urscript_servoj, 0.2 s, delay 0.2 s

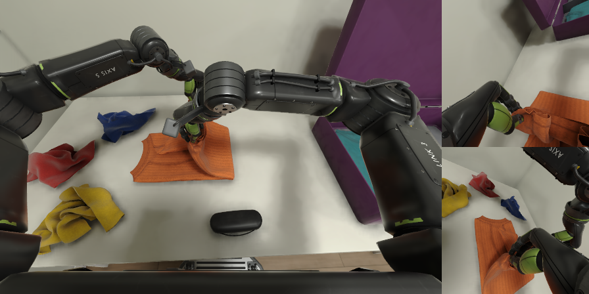R joints 89 17 -79 113 65 -76 49, 401 80 211, 2 -1 -100, 67 75 0, 0, tips 15 45 123, 23 56 125, 4 54 126, -13 50 122, -28 52 109. L joints 94 34 -87 88 -97 59 -163, 576 81 209, -1 -1 -100, -78 62 0, 0, tips 16 -31 124, 21 -47 124, 5 -46 125, -12 -47 122, -28 -49 109. Torso joints 359. Base. Head 0 52. Camera 99 -1 560, 61 0 -79, 0 -100 0
servoj([1.5579, 0.2999, -1.3867, 1.9809, 1.1326, -1.3193, 0.8577]) # right
rq_move(255) # right
set_thumb([0.015, 0.045, 0.123]) # right
set_index([0.023, 0.056, 0.125]) # right
set_middle([0.004, 0.054, 0.126]) # right
set_ring([-0.013, 0.050, 0.122]) # right
set_little([-0.028, 0.052, 0.109]) # right
servoj([1.6467, 0.6002, -1.5263, 1.5280, -1.6858, 1.0350, -2.8381]) # left
rq_move(254) # left
set_thumb([0.016, -0.031, 0.124]) # left
set_index([0.021, -0.047, 0.124]) # left
set_middle([0.005, -0.046, 0.125]) # left
set_ring([-0.012, -0.047, 0.122]) # left
set_little([-0.028, -0.049, 0.109]) # left
set_torso([0.359])
set_base([0.000, 0.000, 0.0000])
set_head([0.0011, 0.9060])

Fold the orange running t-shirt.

servoj([1.5313, 0.1512, -1.4255, 1.8626, 1.0684, -1.2994, 0.8717]) # right
set_thumb([0.020, 0.078, 0.103]) # right
set_index([0.020, 0.039, 0.117]) # right
set_middle([0.005, 0.042, 0.120]) # right
servoj([1.6409, 0.7129, -1.5685, 1.6315, -1.8356, 1.0483, -2.5859]) # left
rq_move(255) # left
set_thumb([0.019, -0.069, 0.106]) # left
set_index([0.018, -0.027, 0.114]) # left
set_middle([0.005, -0.036, 0.120]) # left
set_base([0.000, 0.000, 0.0002])
set_head([-0.0011, 0.9072])
